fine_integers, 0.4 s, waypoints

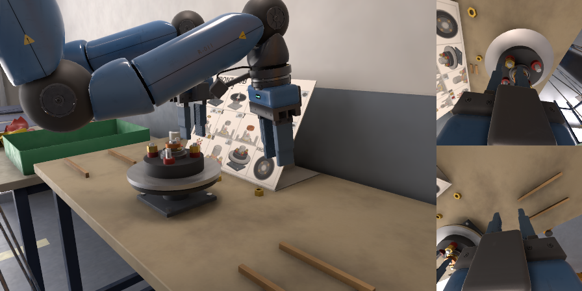R 483 -366 166, 12 -5 -99, -39 -92 0, 39. L 482 -117 166, 0 0 -100, -100 1 0, 30. Base. Camera 32 -735 341, 62 74 -26, 76 -65 -2
48314,-36581,16620,30452,-6187,2034,3876,48177,-11678,16568,-22078,22310,-38,3041,0,0,0

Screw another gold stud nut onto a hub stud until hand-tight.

56083,-26558,9033,31009,-4771,795,3875,47696,-1325,17918,-26656,16910,-401,3041,17,6,1
